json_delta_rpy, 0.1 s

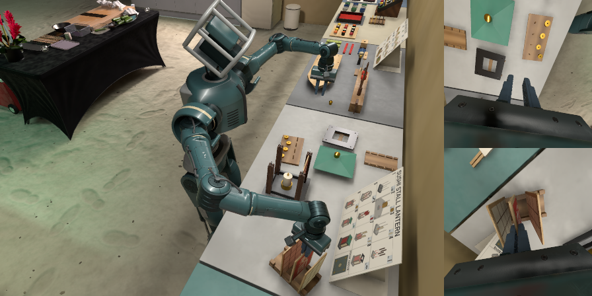R 519 -375 174, 0 0 -100, -90 43 0, 4. L 397 387 326, -1 0 -100, -100 1 1, 21. Base. Camera 502 -935 1086, -33 67 -66, 91 41 -4

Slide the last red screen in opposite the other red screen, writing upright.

{"right": {"position": {"x": 0.3, "y": 0.0, "z": 20.7}, "grip": 0.00}}
